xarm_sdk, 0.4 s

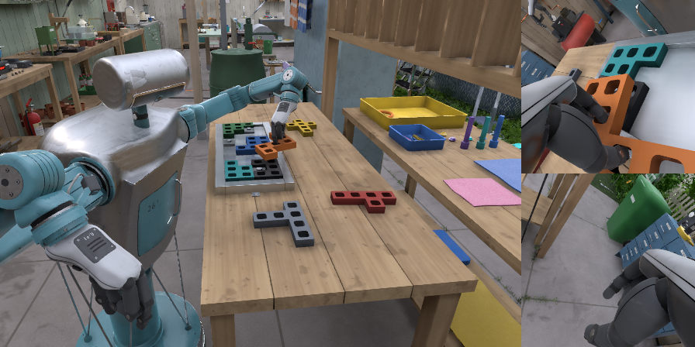R 417 -460 991, 0 0 -100, 99 -17 0, 25, tips 15 19 124, 15 75 126, 6 43 74. L 432 369 938, 1 1 -100, 10 100 1, 16, tips 15 -25 124, 16 -68 125, 7 -45 63. Base. Camera 700 -745 1380, -26 86 -44, 96 29 -1
right.set_servo_cartesian([416.9, -460.1, 990.6, 180.0, 0.0, 80.1])
right.set_gripper_position(224)
right.move_thumb(14.9, 18.8, 124.1)
right.move_index(15.2, 74.8, 125.9)
right.move_middle(6.2, 43.4, 73.8)
left.set_servo_cartesian([431.5, 368.9, 937.9, 179.6, 0.3, 174.4])
left.set_gripper_position(143)
left.move_thumb(15.0, -25.3, 124.1)
left.move_index(15.5, -68.0, 125.0)
left.move_middle(6.7, -44.9, 63.0)
base.move(0.0, 0.0, 0.0)

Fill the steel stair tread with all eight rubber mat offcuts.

right.set_servo_cartesian([417.0, -460.2, 990.7, 179.9, 0.0, 80.1])
right.set_gripper_position(225)
right.move_thumb(15.1, 19.2, 124.1)
right.move_index(15.2, 74.5, 125.9)
right.move_middle(6.2, 43.5, 74.0)
left.set_servo_cartesian([373.6, 361.8, 917.6, 180.2, -0.1, 158.2])
left.set_gripper_position(10)
left.move_thumb(17.0, -44.3, 119.0)
left.move_index(18.5, -48.7, 119.2)
left.move_middle(6.7, -44.9, 62.9)
base.move(0.0, 0.1, 0.0)
